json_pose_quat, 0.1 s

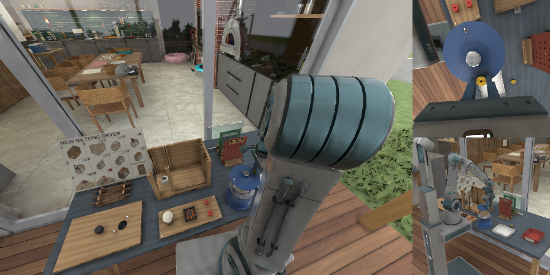R 353 -161 220, 0 0 -100, 100 -6 0, 22. Base. Camera 7 135 758, 75 -14 -65, -18 -98 0
{"arm": {"position": [0.353, -0.161, 0.220], "rotation": [0.001, 0.729, 0.684, 0.001], "gripper": 0.022}, "base": [0.000, 0.000, 0.000]}

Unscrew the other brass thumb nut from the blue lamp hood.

{"arm": {"position": [0.352, -0.161, 0.220], "rotation": [0.001, 0.531, 0.847, 0.001], "gripper": 0.000}}
